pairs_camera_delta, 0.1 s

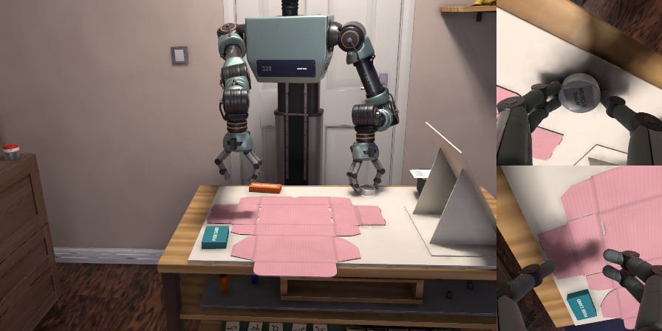R -27 38 1390, 3 95 32, 95 7 -31, 59, tips 0 -39 138, 12 38 138, -12 38 138. L 390 68 1526, 6 98 17, 96 -11 27, 49, tips 0 35 146, 12 -31 147, -12 -31 147. Base. Camera 592, -3 -95 -32

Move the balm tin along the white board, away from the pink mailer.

R: position x=+0 y=+0 z=+0 grip=-1 thumb thumb_x=+0 thumb_y=+0 thumb_z=+0 index index_x=+0 index_y=+0 index_z=+0 middle middle_x=+0 middle_y=+0 middle_z=+0 | L: position x=+0 y=-1 z=-1 grip=-16 thumb thumb_x=+0 thumb_y=-10 thumb_z=-2 index index_x=+0 index_y=+7 index_z=-2 middle middle_x=+0 middle_y=+7 middle_z=-2
